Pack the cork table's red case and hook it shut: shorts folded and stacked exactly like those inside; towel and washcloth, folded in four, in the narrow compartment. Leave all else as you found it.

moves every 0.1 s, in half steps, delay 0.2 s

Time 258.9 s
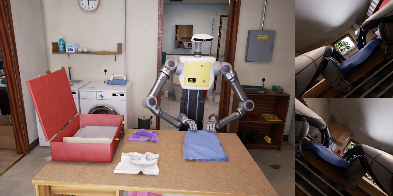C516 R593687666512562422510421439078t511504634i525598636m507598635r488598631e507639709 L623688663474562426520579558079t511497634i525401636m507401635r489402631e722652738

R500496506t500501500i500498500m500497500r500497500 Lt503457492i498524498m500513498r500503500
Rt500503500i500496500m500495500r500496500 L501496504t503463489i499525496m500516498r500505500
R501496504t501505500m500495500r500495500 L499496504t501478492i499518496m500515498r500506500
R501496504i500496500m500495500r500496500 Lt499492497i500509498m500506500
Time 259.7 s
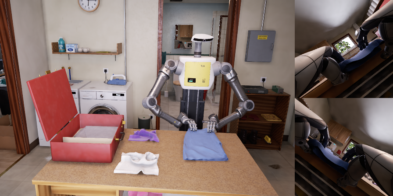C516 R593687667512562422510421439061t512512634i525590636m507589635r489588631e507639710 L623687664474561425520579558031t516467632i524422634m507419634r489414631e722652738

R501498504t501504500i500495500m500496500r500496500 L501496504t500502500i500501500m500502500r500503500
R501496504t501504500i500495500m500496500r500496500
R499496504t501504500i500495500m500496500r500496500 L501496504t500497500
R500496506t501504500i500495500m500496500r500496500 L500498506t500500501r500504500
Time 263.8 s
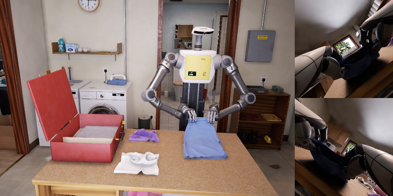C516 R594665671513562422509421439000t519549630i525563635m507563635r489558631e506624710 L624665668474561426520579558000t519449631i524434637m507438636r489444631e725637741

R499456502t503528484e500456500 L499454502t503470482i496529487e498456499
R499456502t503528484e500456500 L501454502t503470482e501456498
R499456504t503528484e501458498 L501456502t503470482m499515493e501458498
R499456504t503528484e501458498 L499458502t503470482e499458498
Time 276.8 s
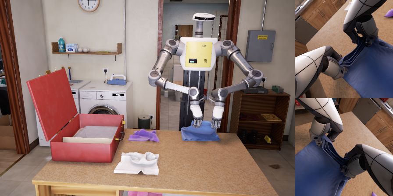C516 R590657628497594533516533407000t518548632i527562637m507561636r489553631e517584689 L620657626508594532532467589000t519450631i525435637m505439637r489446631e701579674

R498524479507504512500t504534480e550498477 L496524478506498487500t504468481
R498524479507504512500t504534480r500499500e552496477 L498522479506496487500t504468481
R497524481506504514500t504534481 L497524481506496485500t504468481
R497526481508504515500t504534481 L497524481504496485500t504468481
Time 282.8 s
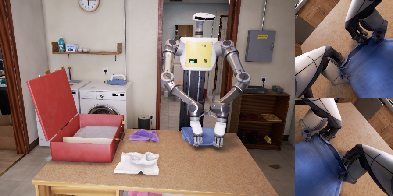C516 R586678606493595531516532407034t515526634i525576635m507576635r489576631e540586684 L620678604512595529532469589033t514474634i525425635m507424635r489424631e678584671

R489482489494504500500t500497500i500503500m500503500r500503500 L504480487496496501500t500503500i500497500m500497500r500497500e496488493
R488466497490506499500t500499500i500502500m500502500r500502500 L507466496489494501500t500502500i500498500m500499500r500498500e529486493
R486458505488506499500t499496500i500503500m500503500r500504500e449492503 L510458503487494503500t499504500i500496500m500496500r500496500
R488456507488506499500t500498500i500501500m500501500r500501500 L507456504486494505500t500502500i500499500m500499500r500499500
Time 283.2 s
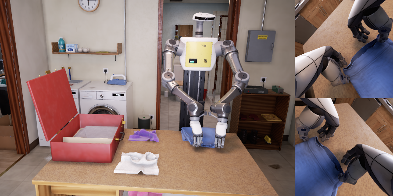C516 R584675602495596528513528405039t514523634i525579635m507579635r488579631e539585683 L621675599510596526529472591039t514477634i525422635m507422635r489421631e678581670

R486456505486506498500t499495500i500504500m500504500r500504500 L508456502488494505500t499504500i500496500m500496500r500496500
R487460503488506499500 L508460500488494505500m500496500
R491472502492504498500i500503500 L504474501
L503488503498498501500
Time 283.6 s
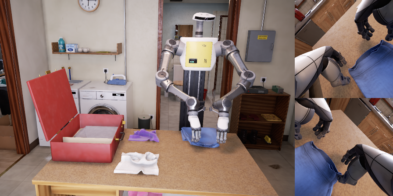C516 R581666603496598519509519402047t513519634i525582635m507583635r488583631e528584685 L622666599506598518526481595047t513481634i525418635m507417635r489417631e688580670

Lt500501500
hold
hold
L499498502
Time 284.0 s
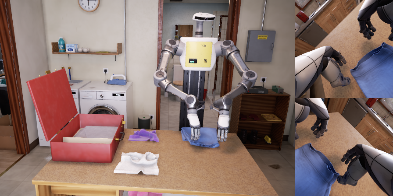C516 R581665602497598518508518402049t513518634i525584635m507583635r488584631e527584686 L622665599506598517525482595049t513482634i525417635m507416635r489416631e690580671

R499496504
hold
hold
R499498504
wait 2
R491484518498502499500t500499500i500501500m500502500r500502500 L501484519498498499500t500501500i500498500m500499500r500498500
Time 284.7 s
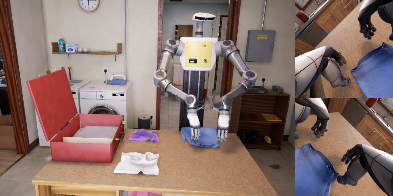C516 R581665603497598518508518402049t513518634i525584635m507583635r488584631e526584686 L622665599506598517525482595049t513482634i525417635m507416635r489416631e689580671

R482472534498504499500 L503472534498496499500t500502500
R477464546498504499500t500498500i500502500m500502500r500502500 L505464541498496501500t500502500i500498500m500498500r500498500
R478464544498504499500 L505462541498496501500
R478466542498504499500t500497500i500503500m500502500r500502500 L505464541498496501500t500502500i500498500m500498500r500498500
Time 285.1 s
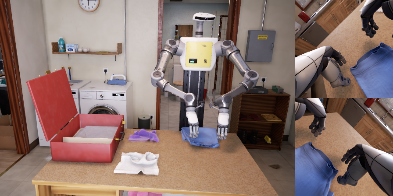C516 R578660608498599516506516402052t513517634i525585635m507585636r488586631e518584689 L623661604505599515523484596052t513483634i525415635m507415635r489414631e695580672

R478466542498506499500t500499500i500501500e456490517 L505468541499494502500
R480468542498506499500t500497500i500503500m500503500r500503500 L503470540499494502500t500503500i500497500m500498500r500497500
R483472545498504499500t500499500i500501500m499501500r500501500 L505470543498496501500t500502500i500499500r500499500e525494507
R491478549496502499500t500497500i500503500m499502500r500503500 L505476549496498501500t500503500i500497500m500497500r500497500
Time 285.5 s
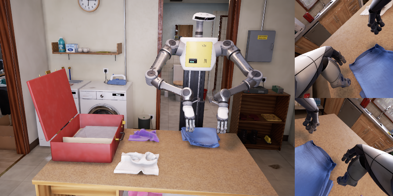C516 R574654616499599514502514401056t513515634i525587635m507588636r488588631e508583694 L624654611503599514520486597056t513485634i525413635m507413635r488412631e702580675

R496480553494500498500t500499500i500501500m500501500r500501500 L506480552496500501500t500501500i500499500m500499500r500499500
R501486556494500500500t500497500i500503500m500503500r500503500 L505486555496500501500t500503500i500497500m500498500r500497500
R503488557494500500500t500499500i500501500m500501500r500501500 L505488557494500500500t500501500i500499500r500499500
R507490558494500500500t500497500i500503500m500503500r500503500 L505490557494500500500t500503500i500497500m500497500r500497500
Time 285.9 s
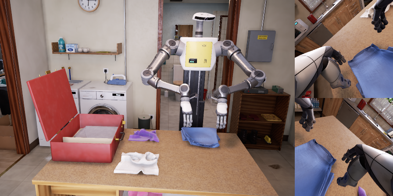C516 R572650626500600510502510400061t512512634i525590635m506590635r488590631e501585701 L625650621502599510519490598061t512488634i525410635m507410635r488410631e709580678

R505492557494500500500t500499500i500501500m500501500r500501500e482510526 L505492557493500502500t500501500i500499500m500499500r500499500e523510521
R505492557494500500500t499497500i500503500m500503500r500503500 L505492557493500502500t500503500i500497500m500497500r500497500
R506492554 L505492555494500500500
R505494535498500499500 L505494535
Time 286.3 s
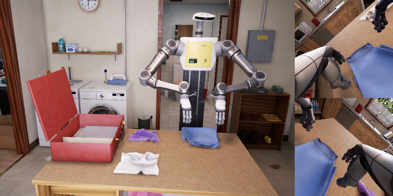C516 R573648637499600505501505400065t512510634i525592635m506592635r488593631e497587707 L626648633501600505519495598066t512490634i525408635m507408635r488407631e714583684

R503496513 L500496515
R499498502
hold
R501500504498500499500t500499500m500501500 L501500504499500502500t500501500
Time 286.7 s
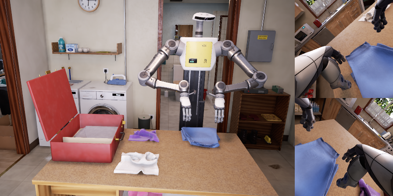C516 R574647642500600504501504400069t512508634i525594635m506593635r488594631e496588709 L626647637501600503519497598069t512492634i525406635m507406635r488406631e715584686

R504508524489500501500 L504508522491500502500
R507518543481500501500t500499500i500501500m500501500r500501500 L507518543482500503500t500501500i500499500m500499500r500499500
R510524555477502500500 L505524555478500504500
R509526557477502500500t500499500i500501500m500501500r500501500e502538554 L505524555476498506500t500501500i500499500m500499500r500498500e512540553
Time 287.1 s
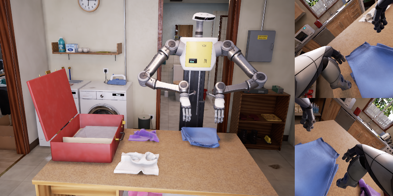C516 R574648644499600499501499400070t512508634i525594635m506594635r488594631e496590711 L627649639501600500519500598070t512492634i525406635m507406635r488406631e716585687

R510526553477502500500e504534553 L506526554476498506500r500499500e510536553
R511526551475502499500t500499500i500501500m500501500r500501500e505534555 L506528552476498504500t500502500i500498500m500499500r500499500e510536555
R510526553475502499500t500499500i500501500m500501500e507534558 L506528552478498504500e507536556
R510528555477502500500t500498500i500502500m500501500r500502500 L506526554478498504500m500498500r500499500e507534556
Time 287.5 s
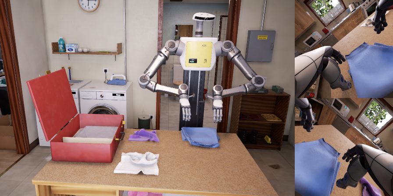C516 R576654655500598481500481402072t511507634i525595635m506595635r488596631e496599726 L628654650497598481517519597072t511493634i525405635m507405635r488404631e720595701

R508528552477500500500m500501500 L506526552478498504500e506530554
R508528548477500500500 L505528549476498504500e503528551
R505530541475500499500 L505530543476500506500e500526546
R505532535475502499500 L504530537476500506500e497524541
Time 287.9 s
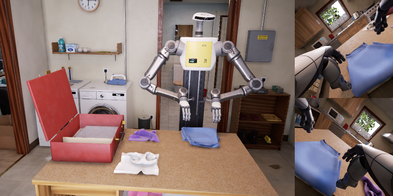C516 R578659664499594465499465406074t511505634i525597635m506596635r488597631e498605737 L629659660495594465515535592074t511494634i525404635m507403635r488403631e721602712

R504532530475500499500 L504532530476500504500e493522533
R502532530477500502500 L503532528476500504500
R500534529477500502500 L503534528476500504500
R501534527475500499500 L503534528476500504500
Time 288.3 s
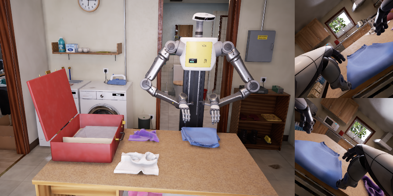C516 R579665669499587451499451413075t511505634i525597635m506596635r488597631e500609743 L629665665492587451514549586075t511494634i525404635m507403635r488403631e720606718

R501534525475500499500 L503534526476500504500
R500532521477500500500 L502532521478500504500
R502530515481500501500 L502530515482500503500
R500528508487500501500 L502528509487500503500
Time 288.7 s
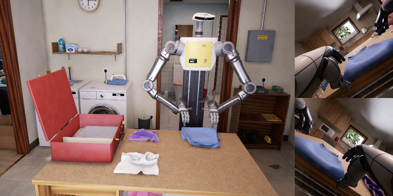C516 R579671674499577436499436423075t511505634i525597635m506596635r488597631e504612748 L630671669490577437512564576075t511494634i525404635m507403635r488403631e716610724

R501526502492500500500 L501526502491500502500
R500526500492500500500 L500526500491500502500
R498526499490500499500 L500526500491500502500
R498524499492500500500 L500524500491500502500
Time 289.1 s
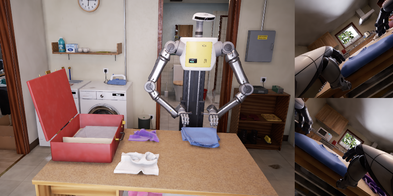C516 R579678675499570429499429430075t511505634i525597635m506596635r488597631e509615749 L630678670488570430511571569075t511494634i525404635m507403635r488403631e711614727

R500514500496500501500 L500514500
hold
hold
hold
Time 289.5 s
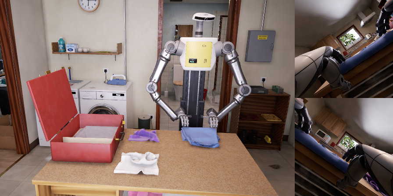C516 R579681674499567426499426433075t511505634i525597635m506596635r488597631e512617748 L630681670488567427510574566075t511494634i525404635m507403635r488403631e708615727

hold
hold
R500500500
hold
R500498500
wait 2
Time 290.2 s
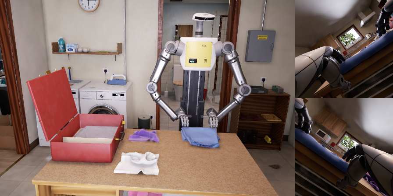C516 R579681674499567426499426433075t511505634i525597635m506596635r488597631e512617748 L630681670488567427510574567075t511494634i525404635m507403635r488403631e708615727

R499500489t500501500i500499500m500499500r501499500 L499500489t500499500i500501500m500501500r500501500e494496486
R498500479t500505500i499497500r501497500 L498500479498500499500t500496500i499504500r500504500
R498500470t500502500i500499500r500498500 L496500470t500499500i500502500r500501500
R497500472t500503500i500498500m500499500r500497500 L496500470t500497500i500503500m500501500r500502500
R497498472498500499500t500510500i500494500m500496500e503498476 L497500472501500498500t500490500i500506500m500504500r500505500
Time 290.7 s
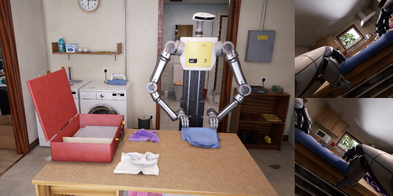C516 R579681671499567426499426433071t512508634i525595635m506596635r489595631e513616746 L630681667488567427510574566071t512492634i525406635m507404635r488406631e707615725

R497498474t500503500i500497500m500497500r500497500 L499500475t500498500i500503500m500503500r500503500
Rm500499500r500497500 L500500485t500499500i500502501m500505501r500502500
R499500498t500505500i500496500m500497500r500494500 L501500496t500496499i500504500m500502500r500504500
R500502506t500501500i500498500m500498500r500499500 L502500507t500500499i500502500r500501500
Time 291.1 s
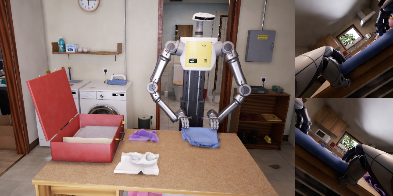C516 R578681665499567425499425433062t512513634i525591635m506593635r489592631e513616743 L629682661488567427511574566062t512487634i525410635m507407635r488409631e706614722

R500502508t500503500i500496500m500495500r500497500 L502500507t500498500i500504500m500503500r500504500
R500500508t500502500i500495500m500495500r500495500 L502500507t500497500i500504500m500505500r500504500
R498500506t501504500i500495500m500495500 L503502505i500505500r500505500
R499502504i500495500m500495500r500495500 L502502507t501496500i500504500m500505500r500505500
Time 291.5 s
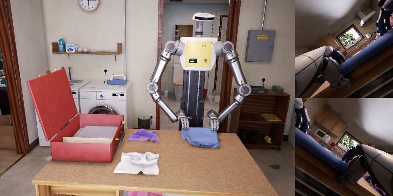C516 R578682666499567425499425433056t513515634i525587635m506589635r489588631e513616743 L629682661488567427511574566057t513486634i525414636m507411635r488413631e706614723

R498500506t501504500i500495500m500495500r500495500 Lt501496500i500505500m500505500r500505500
R500496506i500495500m500495500r500495500 L500496506m500505500r500505500
R500492506t501504500i500495500m500495500r500495500 L501492504t500497500i500504500m500505500r500505500
R499492504t501504500m500495500r500496500 L503492505t500497501i500503500m500505500
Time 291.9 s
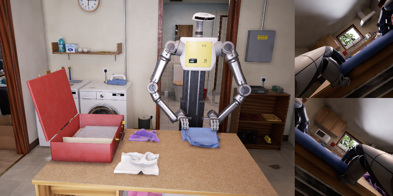C516 R578682667499567425499425433046t513519634i525581635m506583636r489582631e513616743 L630682662488567427511574566047t513481634i525419636m507416635r488418632e706615723

R498492506t501504500i500496500m500495500r500496500 L501492504t500497501i500504500m500505500r500504500
R498490506t501504500m500496500r500497500 L501490504t501496500i500504500m500505500
R498490506t501504500i500496500m500496500r500496500 L501490504t501494500i500504500m500505500r500504500
R499490504t501504500m500497500 L503490505i500503500m500505500
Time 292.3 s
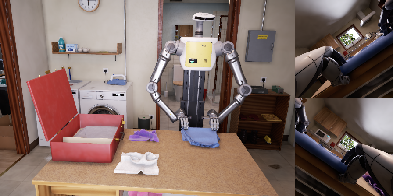C516 R578681667499567426499426433036t514524634i525576635m506577636r489577631e512616744 L630681663488567427511574566038t514477634i525424636m507422635r488423631e707614723

R501492504t500506499i500496499m500497499r500496500 L501492504t500496499i500503499m500501499r500503500
Rt502520495i499489497m500493498r500494500 L501494504t502481495i499512497m499506498r500505500
Rt503527491i498484495m500491497r500494500 Lt503470490i498518495m499509497r500506500
R499498502t501518494i499490497m500494498 Lt502478492i499513496m500507498
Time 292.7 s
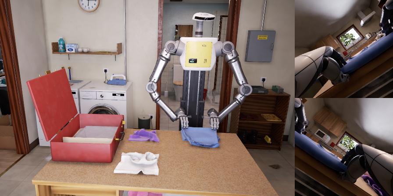C516 R577679668499567426499426433026t515529634i525572635m506572635r489572631e511615744 L630679663488567427511574566028t515472634i525428635m507427635r488428631e708614723

Rt499505499i500495500m500497500r500496500 Lt500492497i499507498m500504499r500504500
Rt499500500i500497500m500498500 Lt499499500i500505499m500502500r500504500
Rt499498501i500498500m500498500r500496500 Lt499502501i500503500
Rt499498501 Lt499503502i500502500m500501501r500503500
